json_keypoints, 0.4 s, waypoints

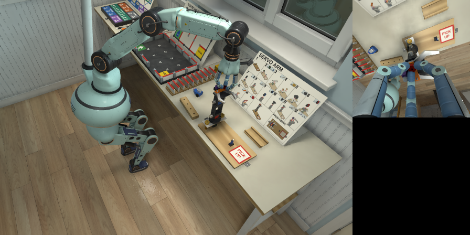R 380 -464 1026, 0 0 -100, -71 -70 0, 12, tips 0 -13 147, 13 7 147, -12 7 147. Base. Camera -188 -1098 1734, 30 59 -75, 90 -44 2
{"arm": {"points": [379.8, -464.1, 1146.0, 391.4, -452.8, 1026.0, 368.6, -475.1, 1025.9], "thumb": [0.0, -12.7, 146.9], "index": [13.4, 7.4, 146.9], "middle": [-12.1, 6.8, 146.6]}, "base": [0.0, 0.0, 0.000]}

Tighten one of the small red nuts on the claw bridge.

{"arm": {"points": [379.8, -464.2, 1146.5, 396.4, -447.8, 1026.6, 363.5, -480.2, 1026.5], "thumb": [0.0, -21.6, 146.0], "index": [19.4, 10.9, 146.3], "middle": [-18.5, 10.8, 146.0]}, "base": [-0.1, -0.1, 0.000]}
